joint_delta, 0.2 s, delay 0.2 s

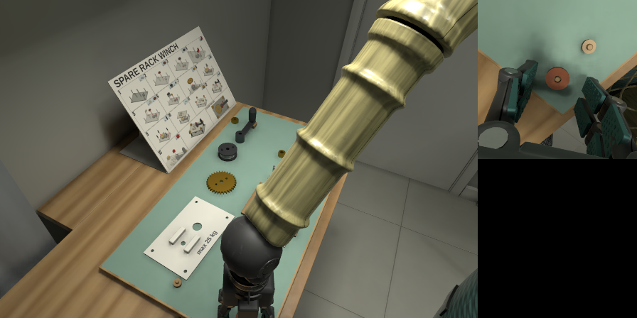R joints 146 -13 53 114 -32 -39 124, 460 241 67, 0 0 -100, -74 -68 0, 59. Torso joints 523. Camera 308 438 701, 49 -54 -69, -73 -69 2

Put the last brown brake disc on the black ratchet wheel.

R480494492502473514519486
